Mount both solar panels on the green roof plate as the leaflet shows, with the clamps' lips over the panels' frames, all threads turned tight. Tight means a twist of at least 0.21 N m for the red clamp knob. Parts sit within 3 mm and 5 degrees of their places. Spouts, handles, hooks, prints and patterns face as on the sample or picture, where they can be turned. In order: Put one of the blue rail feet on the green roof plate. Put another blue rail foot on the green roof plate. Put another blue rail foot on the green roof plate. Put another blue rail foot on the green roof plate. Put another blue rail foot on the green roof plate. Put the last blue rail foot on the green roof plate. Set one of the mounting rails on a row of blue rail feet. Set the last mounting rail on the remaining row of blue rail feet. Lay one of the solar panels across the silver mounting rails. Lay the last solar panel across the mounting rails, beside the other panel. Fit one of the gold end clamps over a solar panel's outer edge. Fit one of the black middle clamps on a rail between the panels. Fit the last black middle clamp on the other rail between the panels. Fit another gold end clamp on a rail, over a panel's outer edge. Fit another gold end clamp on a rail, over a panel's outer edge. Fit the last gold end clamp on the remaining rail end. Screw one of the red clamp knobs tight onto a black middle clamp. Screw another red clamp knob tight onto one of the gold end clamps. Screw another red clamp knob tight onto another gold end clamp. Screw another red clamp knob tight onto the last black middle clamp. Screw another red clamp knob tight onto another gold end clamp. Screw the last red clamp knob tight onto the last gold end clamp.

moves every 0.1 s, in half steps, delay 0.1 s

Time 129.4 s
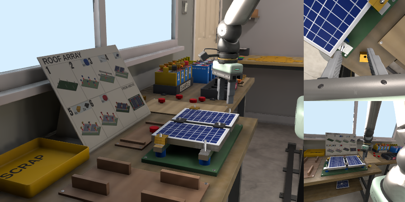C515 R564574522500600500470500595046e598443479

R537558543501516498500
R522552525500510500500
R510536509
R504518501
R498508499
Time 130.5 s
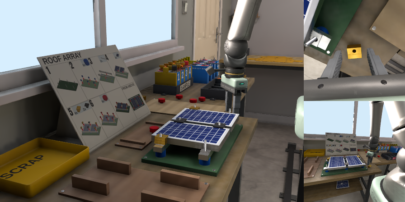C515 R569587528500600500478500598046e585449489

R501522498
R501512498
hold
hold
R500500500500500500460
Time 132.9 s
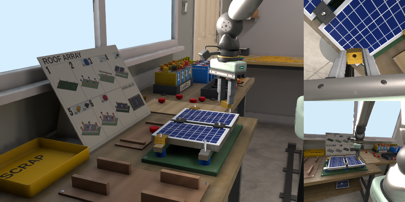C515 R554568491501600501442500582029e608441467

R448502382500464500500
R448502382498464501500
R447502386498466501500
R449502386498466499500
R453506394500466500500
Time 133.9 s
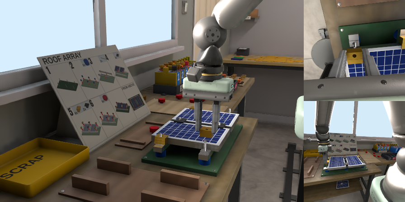C515 R533571440501600500409500541029e599452446

hold
hold
hold
R499504502500498500500
R499508502
R500514500
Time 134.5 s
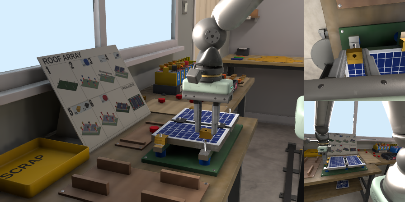C515 R532572441500600500409500540029e599452446

R500522500
R498528499
R498528499
R500520500
R502512501
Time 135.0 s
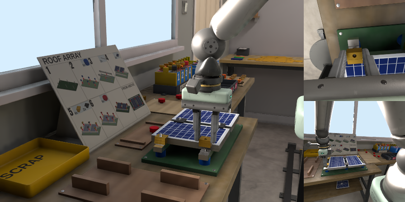C515 R532578441501600500409500540029e595455444

R500506500
R500502500
hold
hold
hold
R500500500500500500517
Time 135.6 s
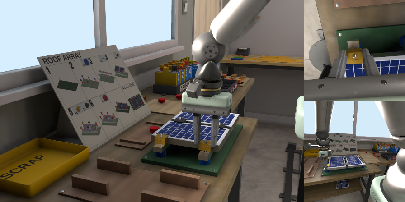C515 R532579441500600500409500540029e595455443

hold
hold
hold
R500498500
R500492500
R500482500
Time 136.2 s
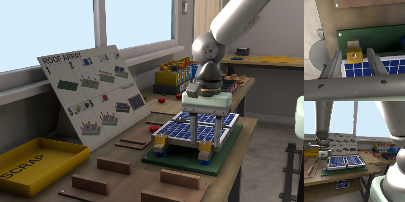C515 R532579441500600500409500540046e596455444

R500466500
R500456500
R500464500
R500476500e510488514
R500488500
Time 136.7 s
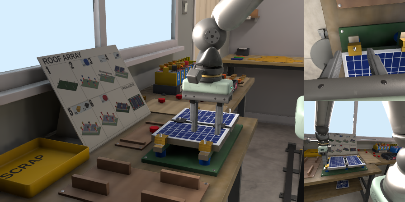C515 R532570441500600500409500540046e600451447

hold
hold
hold
B499500500
B491500500
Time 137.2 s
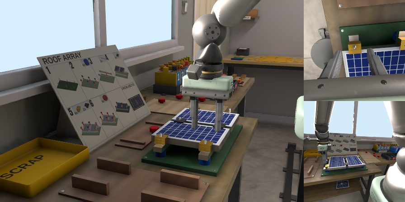C515 R532569441500600500409500540046e600451447

B478500500
B464500500
B453500500
B445500500
B442500501
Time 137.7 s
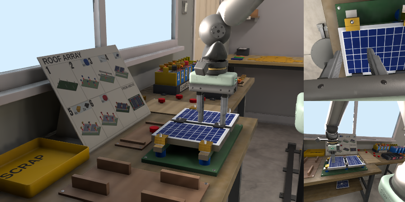C515 R540569459500600500409500540046e608451466

B444500501
B450501500
B460501500
B473500500
B488500500
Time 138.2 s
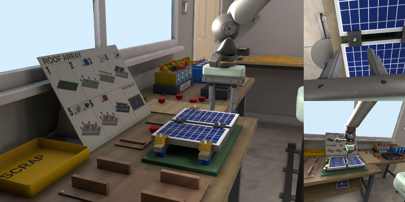C515 R551569482500600500408500540046e618451489

hold
hold
hold
hold
hold
R493502517500494500500
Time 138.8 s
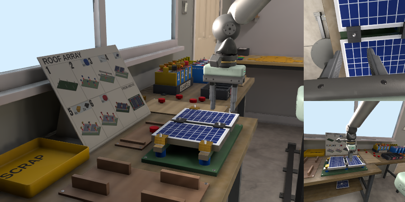C515 R551569482500600500408500540046e619451489

R484504539502488499500
R468506570502478499500
R457508593504468499500
R451508611506464500500
R448510614506462500500
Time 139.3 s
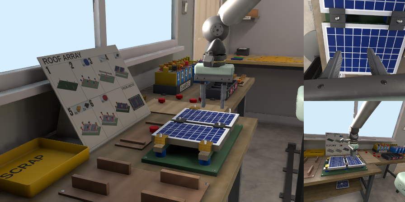C515 R543571499501600503402500522046e609453495

R447510618506462500500
R445510619506462500500
R447510618506460500500
R448510616506460500500
R446512615506460502500
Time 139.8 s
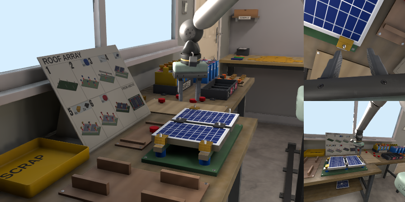C515 R528573531499600509401501485046e595459509

R446512615506462502500
R445512617505462504500
R446510615505460504500
R446510615505460504500
R446512615505462504500
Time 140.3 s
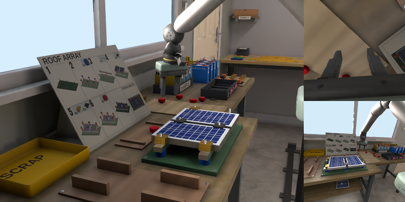C515 R512576563493599512414500449046e583468528

R446512615505462504500
R446512615505462506500
R446512615505460506500
R446512613505462506500
R451516598505466506500
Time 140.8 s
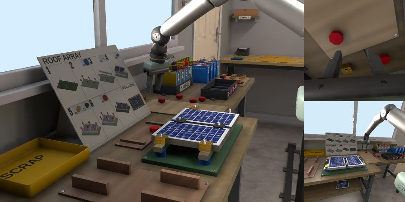C515 R497580594485598512438500422046e576483551

R461522578503472505500
R477522547501484504500
R489518522501492502500
R494510505
hold
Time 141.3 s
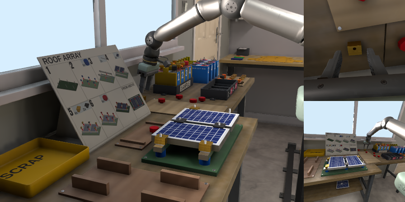C515 R489585609480597511453500412046e573494561

hold
R500498500
R500500500
R500510500
R500520500
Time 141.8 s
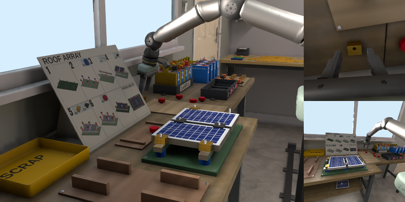C515 R489586609480597511453500412046e573494561

R500528500
R500530500
R501524498
R500514500
hold
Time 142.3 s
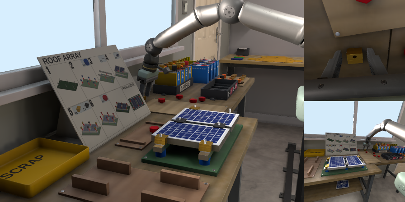C515 R489592609480597511453500412046e572498562

hold
R500500500500500500460
R500500500500500500460
R500500500498500499460
R500500500498500499490
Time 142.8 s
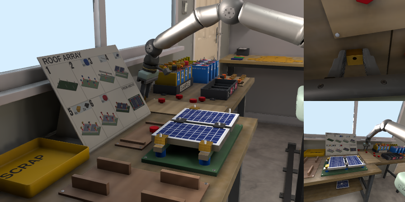C515 R489592609480597511453500412029e572498562

R500500500500500500490
R500500500500500500490
hold
R500500500
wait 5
R501500498
hold
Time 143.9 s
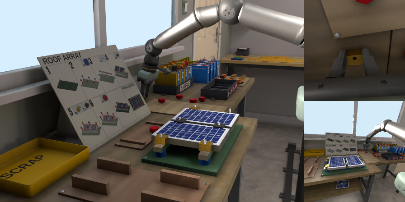C515 R489592609481598510453500412029e572498562

R499500498
hold
hold
R502488499
R506474495500496500500
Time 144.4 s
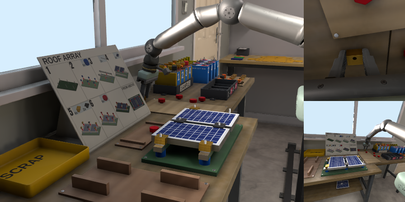C515 R489592609481598510453500412029e572497562

R518462476502488501500
R533460454500478500500
R552466426500466500500
R565476409500456500500
R573482397500452500500
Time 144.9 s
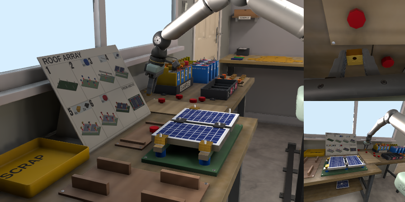C515 R500583594477597506477500403029e582476557

R576484396498450499500e560422489
R576484396499450498500e559432493
R576484396499450498500
R576484396498450499500
R577484398500450500500
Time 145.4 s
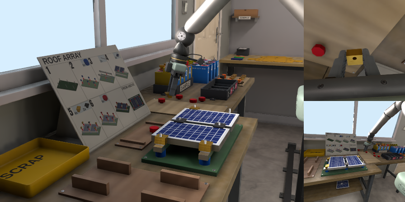C515 R522578566477597495524500403029e598458553

R578484396501450498500
R576484396499452498500
R575484398498452499500
R577484398498450499500
R578484396501450498500
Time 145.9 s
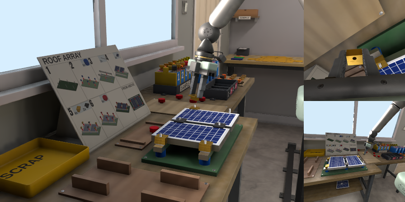C515 R543573538482597485565500424029e612447547

R575484398501450498500
R572488401498454499500
R567492412498458499500
R547498437498470499500
R528504463498482499500
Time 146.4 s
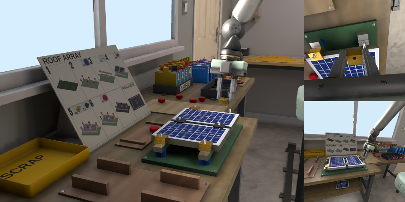C515 R562571514489597480590501456029e620441541

R511506485498492499500
hold
R500500500
hold
R500500500
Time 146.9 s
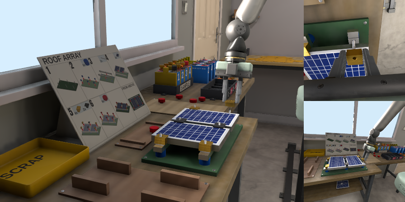C515 R564571512490597479591500459029e620441541

R499504502
R499510502
R501516502
R501524502
R499530502
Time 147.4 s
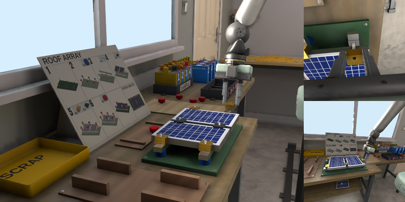C515 R564576512491597479591500459029e617443542

R500532500502498501500
R500524500
R500514500500500500500
R500506500
hold
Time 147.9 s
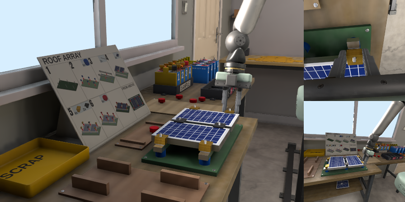C515 R564581512491597479591500460029e612446542

hold
R500500500500500500517
hold
hold
hold
R498494499
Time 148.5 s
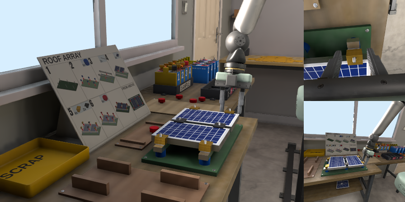C515 R564581512491597479591500460046e612446542

R498482499
R488470498502492499500
R468462494502478499500
R439470488505460497500
R412486486509444497500
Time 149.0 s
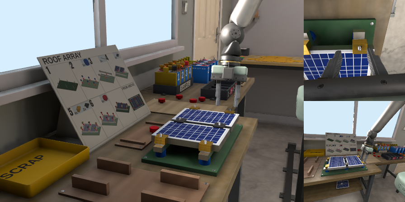C515 R557573511495598480597500475046e613445542

R395502480511434499500
R389508481512430502500e412562507
R386510482512430502500
R384510481511430504500
R384512481511430505500
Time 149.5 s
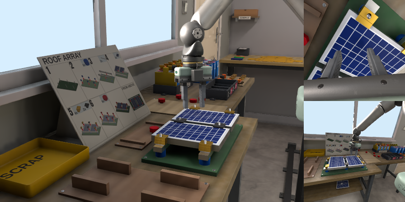C515 R527575505505600491592499540046e589462542

R386516482510430507500
R396526483508436509500
R417534485506448508500
R443534489504466507500
R470528495501482504500
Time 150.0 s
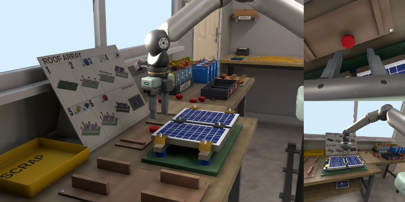C515 R501583501501600500558499581046e574482536

R489516496
hold
hold
hold
hold
R501510502
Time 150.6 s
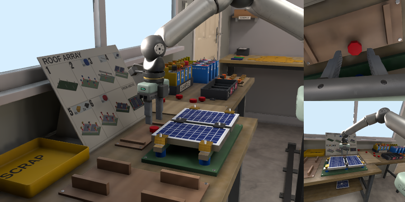C515 R501584500500600500557500582046e572484536

R501522502
R500530500
R500532500
R500524500
R500514500
